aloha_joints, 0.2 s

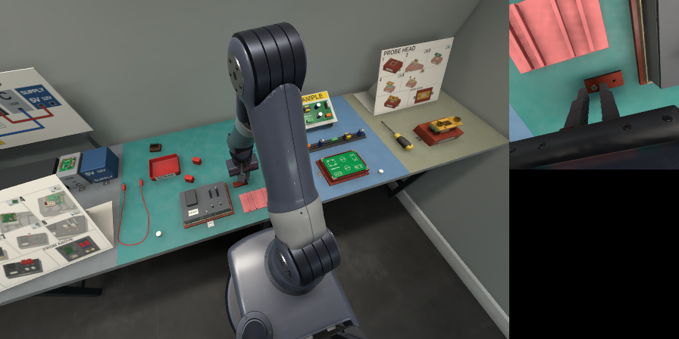R joints -8 41 110 0 29 7, 412 52 38, 0 0 -100, -2 100 0, 18. Torso joints 540. Base. Head -17 57. Camera 8 133 732, 52 -16 -84, -30 -95 0
[-0.147, 0.718, 1.913, 0.000, 0.511, 0.127, 0.17, 0.540, 0.000, 0.000, 0.000, -0.303, 0.994]

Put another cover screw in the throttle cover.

[-0.148, 0.756, 1.909, -0.001, 0.476, 0.138, 0.17, 0.540, 0.000, 0.000, 0.000, -0.302, 0.993]
